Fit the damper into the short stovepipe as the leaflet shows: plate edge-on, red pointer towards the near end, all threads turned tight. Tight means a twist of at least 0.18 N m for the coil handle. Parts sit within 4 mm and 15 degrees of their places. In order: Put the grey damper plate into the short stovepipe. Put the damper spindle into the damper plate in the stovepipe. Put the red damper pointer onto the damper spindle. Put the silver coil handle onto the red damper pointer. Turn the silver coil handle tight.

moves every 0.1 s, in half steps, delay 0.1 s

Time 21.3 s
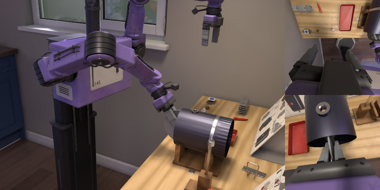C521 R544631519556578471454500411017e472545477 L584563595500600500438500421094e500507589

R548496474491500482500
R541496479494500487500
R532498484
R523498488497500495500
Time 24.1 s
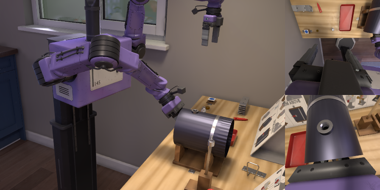C521 R554632514564570467454500411029e474547478 L584563595500600500438500421094e500507589

R409430538503500507500
R412412524506500511500
R432398491509500518500
R457394457512500523500
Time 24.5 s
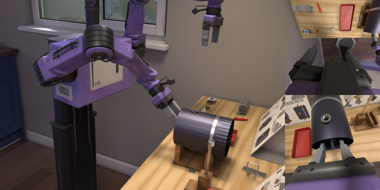C521 R542623520563571468454500411047e469539478 L584563595500600500438500421094e500507589

R487400420513500527500
R510412394515500527500
R528428375515500529500
R540442365515500527500
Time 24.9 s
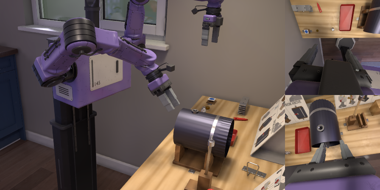C521 R538608511553580472454500411047e456534468 L584563595500600500438500421094e500507589

R547458360515500529500
R554470358515500527500
R558480358515498527500
R562490359515498527500
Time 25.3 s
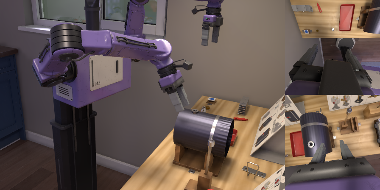C521 R545600489539590480454500411047e450539461 L584563595500600500438500421094e500507589

R562498365513498527500
R563508374512500525500
R556514397510500520500
R548518420507500516500
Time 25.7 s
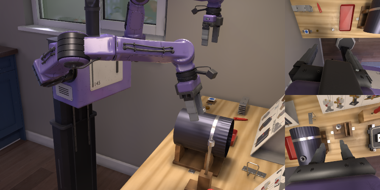C521 R553600471528595486455500411047e456543462 L584563595500600500438500421094e500507589

R533516447506500511500
R520512469
hold
R503502493
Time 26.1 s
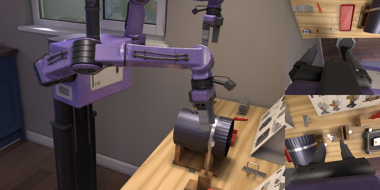C521 R559602460520597491455501411047e464548465 L584563595500600500438500421094e500507589

hold
hold
hold
R507508497500498500500
R513518496500498502500
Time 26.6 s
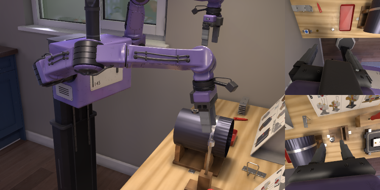C521 R560603459520597490455501411047e465548466 L584563595500600500438500421094e500507589

R518536493
R520554492501498504500
R518564493
R511566496
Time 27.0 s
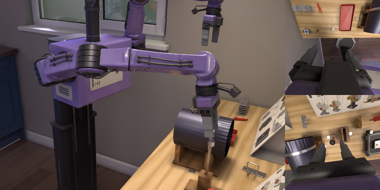C521 R562608459519598491456500410047e467551467 L584563595500600500438500421094e500507589

R505552497
R502536498
R500520500
hold
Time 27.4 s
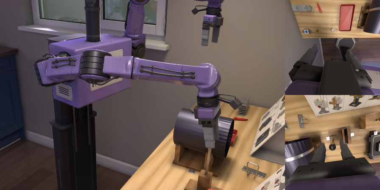C521 R563616458518598491456500410047e469556467 L584563595500600500438500421094e500507589

hold
hold
hold
R498500500500500500460
R498500500500500500460
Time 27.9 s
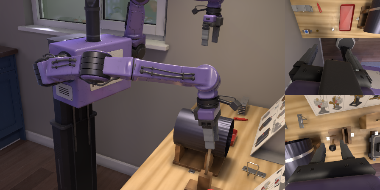C521 R563616458518598491456500410047e469556467 L584563595500600500438500421094e500507589

R500500500500500500460
R500500500500500500479
hold
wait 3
R500492500
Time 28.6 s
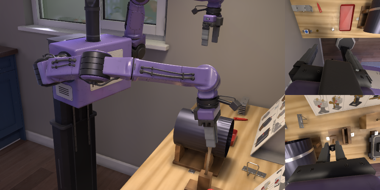C521 R563617458518598491456500410021e469556467 L584563595500600500438500421094e500507589

R500482500
R500458500
R500434500
R500406502
R499386504
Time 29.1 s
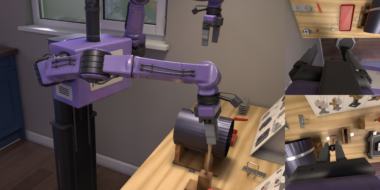C521 R563611458518598491456500410021e469553468 L584563595500600500438500421094e500507589

R498370510
R498362520
R497358538500500498500
R495362558
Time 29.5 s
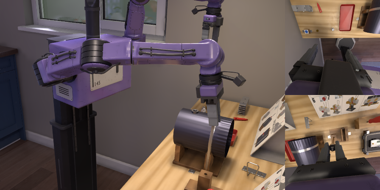C521 R563595459518598491456500410021e470548471 L584563595500600500438500421094e500507589

R491372580498502498500
R489384600
R488402618
R487418630
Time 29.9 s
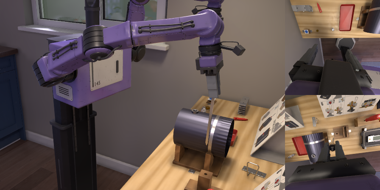C521 R562575469519598491456500410021e470539479 L584563595500600500438500421094e500507589

R485438640
R486454648500500498500
R484470646
R485484642
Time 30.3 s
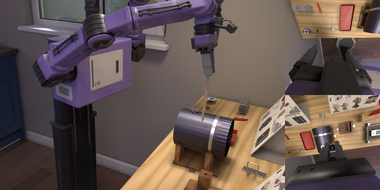C521 R560564491520598490455500411021e469531488 L584563595500600500438500421094e500507589

R487496620
R490504596500500500500
R494506564
R497504538
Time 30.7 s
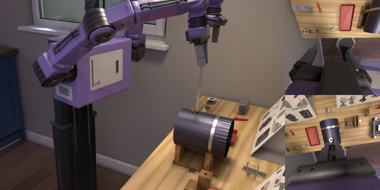C521 R559563507520597490455500411021e469530492 L584563595500600500438500421094e500507589

R499502518
R498500508
hold
hold
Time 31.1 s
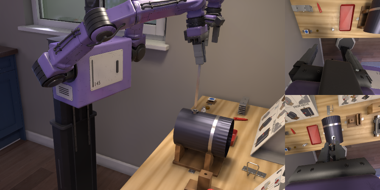C521 R559564512520597490455500411021e469529493 L584563595500600500438500421094e500507589

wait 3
R498502500
R498506500
R500510500
R500512500
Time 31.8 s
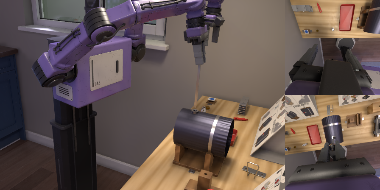C521 R558564513520597490455500411021e469529493 L584563595500600500438500421094e500507589

R500512500
R498512500
R498512500
R498514500
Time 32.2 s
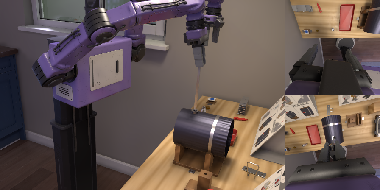C521 R559566512520597490455500411021e469530492 L584563595500600500438500421094e500507589

R500514500
R500514500
R500514500
R500514500
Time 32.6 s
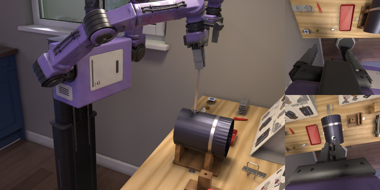C521 R559568512520597490455500411021e469530491 L584563595500600500438500421094e500507589

R500514500
R498514500
R498514500
R498514500
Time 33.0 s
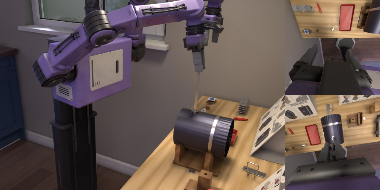C521 R559571512520597490455500411021e470531490 L584563595500600500438500421094e500507589

hold
R500506502
hold
hold
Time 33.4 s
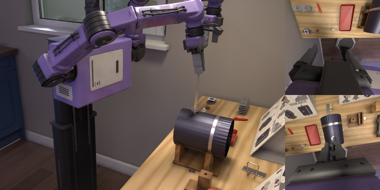C521 R559572512520597490455500411021e469531489 L584563595500600500438500421094e500507589

hold
hold
R498508500
R498518500
R498538500e500506488
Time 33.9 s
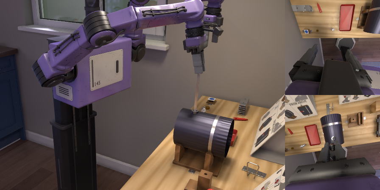C521 R559573512520597490455500411021e470531489 L584563595500600500438500421094e500507589

R500554500e501510484
R500570500
R500578500
R498582500
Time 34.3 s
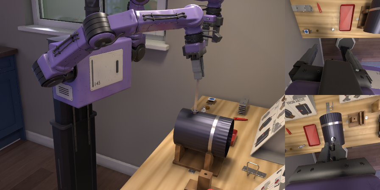C521 R559581512520597490455500411021e470533486 L584563595500600500438500421094e500507589

R498584500
R498584500
R498584500
R500578502
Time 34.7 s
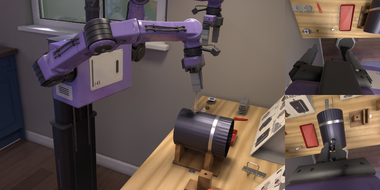C521 R559592512521597490455500411021e471537483 L584563595500600500438500421094e500507589

R500572502
R498560502
R498550502
R498542500
